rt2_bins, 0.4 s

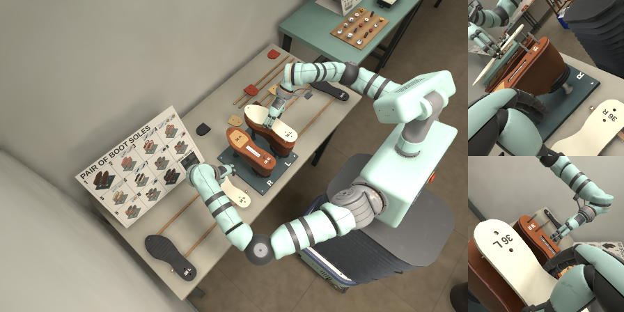R 504 97 215, 4 -1 -100, -4 100 -1, 53, tips 13 8 104, 18 71 105, 3 75 105. L 499 377 135, 0 0 -100, 0 100 0, 63, tips 13 -1 105, 18 -77 105, 3 -77 105. Base. Camera 170 682 1158, 32 -35 -88, -74 -68 -1

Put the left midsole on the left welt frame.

0 128 128 122 128 128 128 136 128 128 128 128 128 128 128 128 128 128 128 128 128 128 128 54 128 128 128 128 128 128 128 128 128 128 128 128
